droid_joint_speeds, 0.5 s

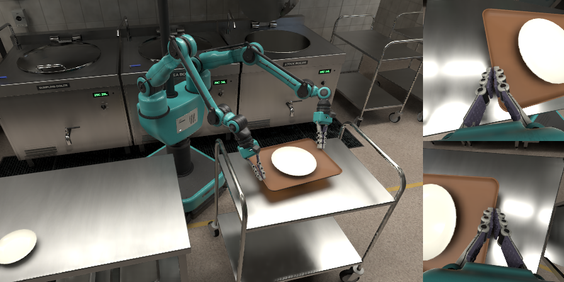R joints 0 45 139 0 56 35, 742 -176 759, 55 1 -83, -48 -82 -32, 3. L joints 12 71 113 37 76 -41, 845 198 761, 36 -52 -78, -48 -81 33, 3. Torso joints 27. Camera 1221 -1054 1699, -52 60 -61, 75 66 0

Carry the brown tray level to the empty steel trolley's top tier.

[-0.01, 0.14, 0.10, -0.01, 0.00, 0.01, 1.00, 0.01, 0.12, 0.04, 0.00, 0.00, -0.01, 1.00, 0.000]
